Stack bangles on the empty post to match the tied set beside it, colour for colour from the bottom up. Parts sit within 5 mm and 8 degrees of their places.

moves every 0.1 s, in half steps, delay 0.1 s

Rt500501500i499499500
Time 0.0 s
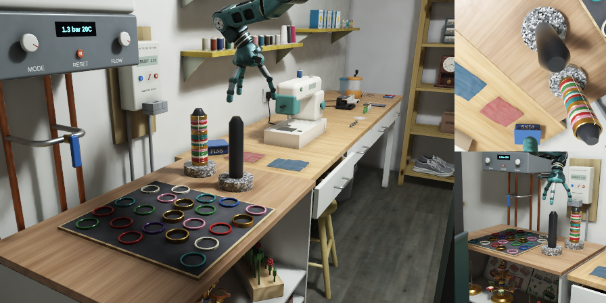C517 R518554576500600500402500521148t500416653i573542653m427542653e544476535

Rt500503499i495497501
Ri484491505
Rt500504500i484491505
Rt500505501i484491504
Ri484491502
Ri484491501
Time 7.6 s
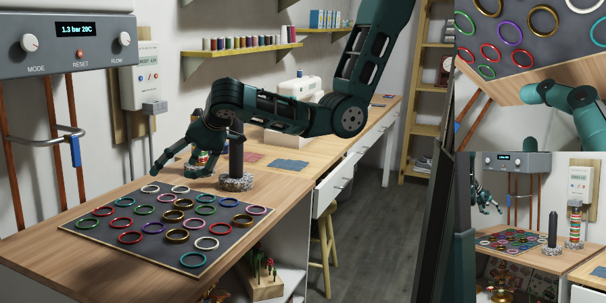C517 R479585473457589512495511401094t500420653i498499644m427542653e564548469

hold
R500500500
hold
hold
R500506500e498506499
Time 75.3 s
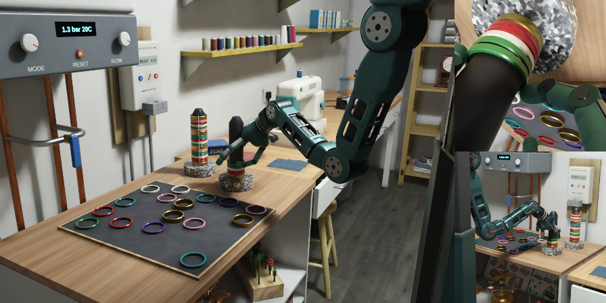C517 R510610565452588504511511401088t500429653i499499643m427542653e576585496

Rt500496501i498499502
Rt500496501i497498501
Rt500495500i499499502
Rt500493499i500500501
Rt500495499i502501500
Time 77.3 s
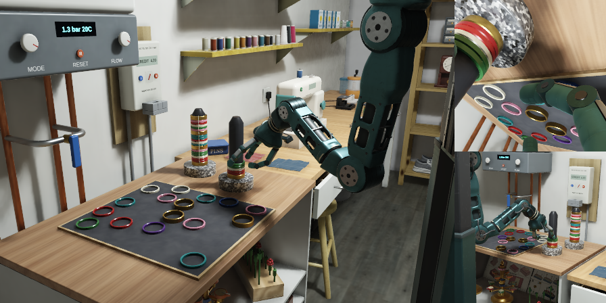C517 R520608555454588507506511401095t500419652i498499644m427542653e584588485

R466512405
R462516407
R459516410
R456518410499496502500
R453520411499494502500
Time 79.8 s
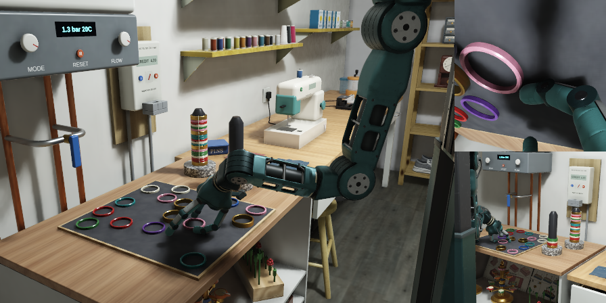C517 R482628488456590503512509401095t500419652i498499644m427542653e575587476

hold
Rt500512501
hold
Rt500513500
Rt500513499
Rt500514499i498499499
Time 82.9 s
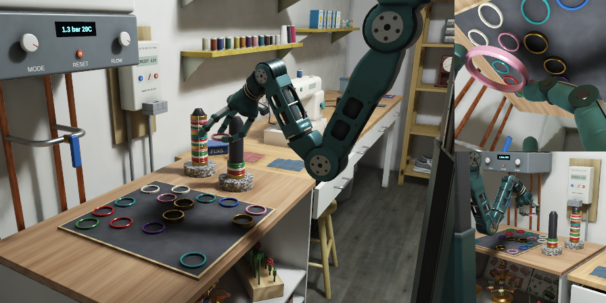C517 R500578536451587501512508401087t500429652i501500646m427542653e564582494

R537448583502502501500
R538458584
R539470586
R538484584
R529504564500502500500
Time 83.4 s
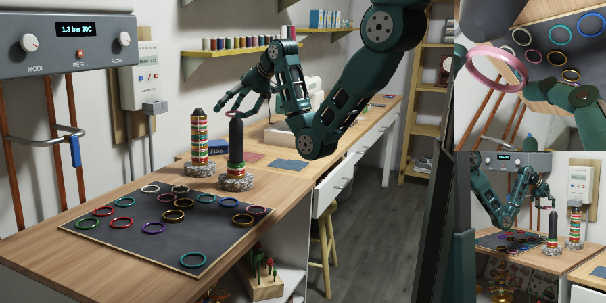C517 R510566558451587502512508401087t500429652i501500646m427542653e561575512

R518518539
R507516516
hold
R500502500
hold
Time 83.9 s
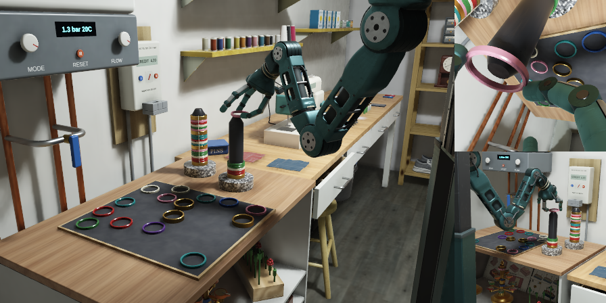C517 R513569566451587502511508401087t500429652i501500646m427542653e564575516

R500500500
R492500498497500501500
R485504498493498503500
R485510498493498503500
R491518499495500504500
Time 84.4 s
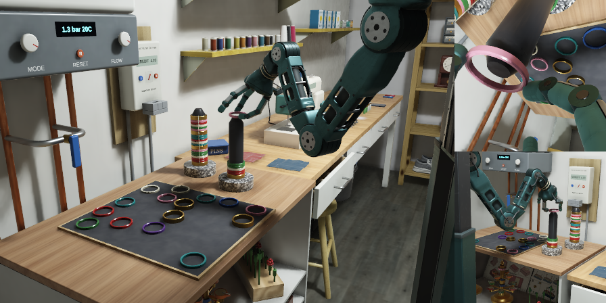C517 R512570565449586499512506401087t500429652i501500646m427542653e564574516

R496526500
R500532500
R501542498
R501554498
R500568500
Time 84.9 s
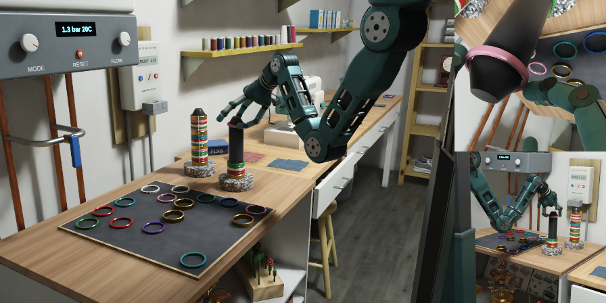C517 R511577565448585498511504401087t500429652i501500646m427542653e567577512

R500578500500500500500
R500582500
R500582500500500500500
R500572500
R500558500
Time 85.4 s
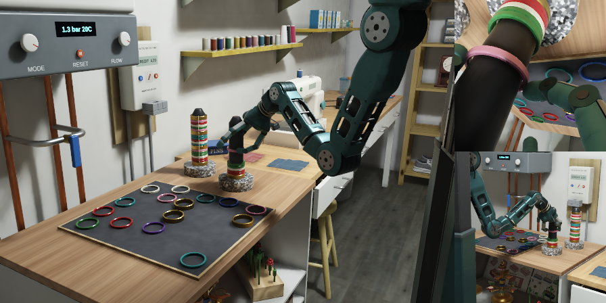C517 R511600565448586497512504401087t500429652i501501646m427542653e574583502

R500540500
R501526498
R500512500
R500504500
hold
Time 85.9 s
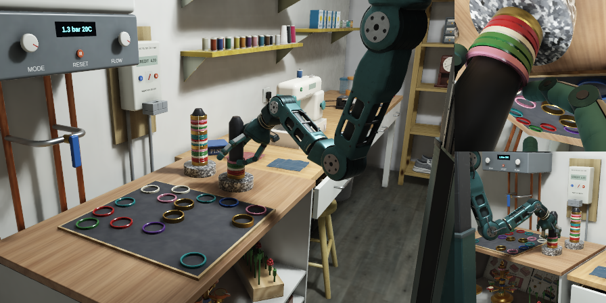C517 R511608565448586497512504401087t500429652i501500646m427542653e576584498

hold
Rt500494500i495497496
Rt500495500i493496493
Rt500495500i491495492
Rt500495500i492496492
Rt500495500i494497495
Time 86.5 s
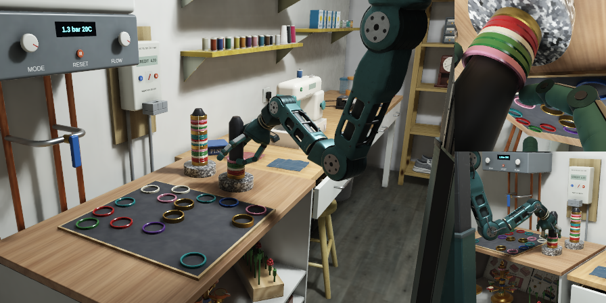C517 R511608565448586497512504401093t500424652i497498642m427542653e576584498

Rt500494499i498499499
Rt500497500i504502505
Rt500499500i509505508
Ri512507509
Ri510506508
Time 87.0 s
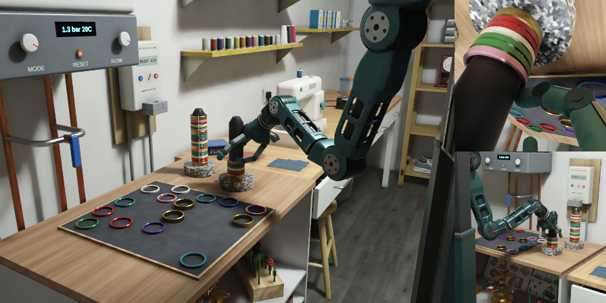C517 R511608565448586497512504401098t500418652i495497642m427542653e576584498

Ri511506508
Ri511506507
hold
Ri509505506
hold
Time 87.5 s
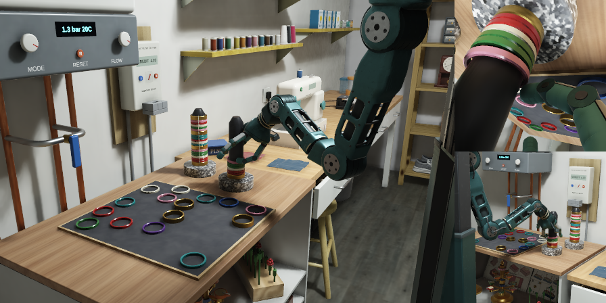C517 R511607565448585498512504401095t500418652i499499645m427542653e576584498

Ri507504505
Ri506503504
R509506501i504503504
R527502502i503502503
R543496491499504497500i502501503
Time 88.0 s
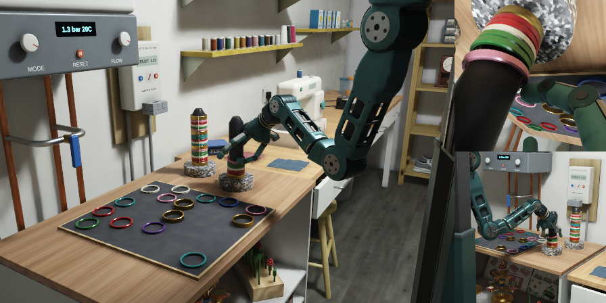C517 R511607565448585498512504401095t500418652i499499645m427542653e576584498

R551486470503512495500t500501500i498499499
R535486442505518491500i497498497
R501492412503522490500i497498497
R468502402505520491500
R446514407505514491500
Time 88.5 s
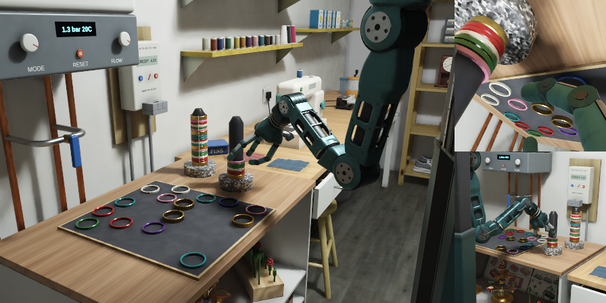C517 R520605554453588506500506400094t500419652i499499645m427542653e582587488

R430522418503506495500
R421528429501500498500
R415532435498492499500
R412532440497486501500
R412534445499482502500
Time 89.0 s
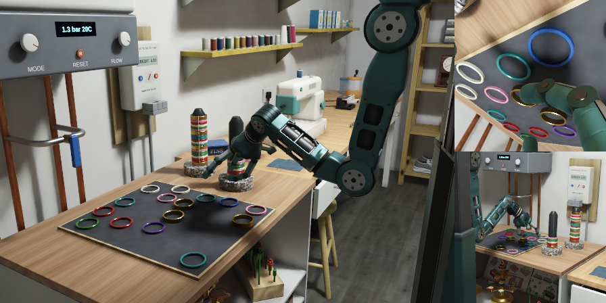C517 R501611533457590511495510401095t500419652i498499645m427542653e579587482

R413536447500478500500
R426538456500480500500
R447538468499488502500
R469530481499494502500
R486514492
